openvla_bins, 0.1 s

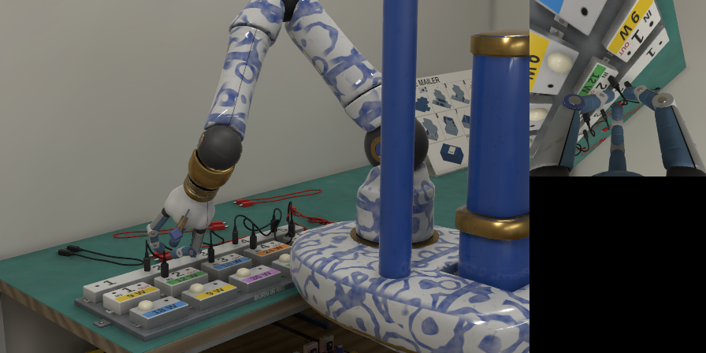R -172 129 1542, -39 70 60, -65 -67 36, 18, tips 0 -14 145, 17 8 146, -16 8 146. Base. Camera 599, -2 -97 -24

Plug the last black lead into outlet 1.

122 120 132 142 104 109 38 128 127 129 128 128 128 128 128 128 128 128 128
